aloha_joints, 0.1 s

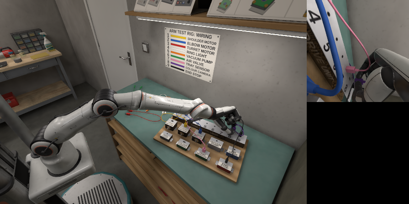R joints 24 55 55 -165 -13 110, 911 -400 75, 31 -68 -66, 92 38 4, 0, tips 22 53 155, 26 80 158, 9 64 88, -14 62 79, -32 60 72. Torso joints 479. Base. Camera 273 -674 731, 38 70 -60, 85 -52 -7
[0.417, 0.958, 0.951, -2.877, -0.221, 1.919, 0.00, 0.022, 0.053, 0.155, 0.026, 0.080, 0.158, 0.009, 0.064, 0.088, -0.014, 0.062, 0.079, -0.032, 0.060, 0.072, 0.479, 0.000, 0.000, 0.000]

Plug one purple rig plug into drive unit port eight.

[0.421, 0.964, 0.936, -2.854, -0.241, 1.895, 0.00, 0.025, 0.064, 0.150, 0.028, 0.068, 0.152, 0.009, 0.065, 0.089, -0.015, 0.062, 0.079, -0.031, 0.060, 0.072, 0.479, 0.000, 0.000, 0.000]
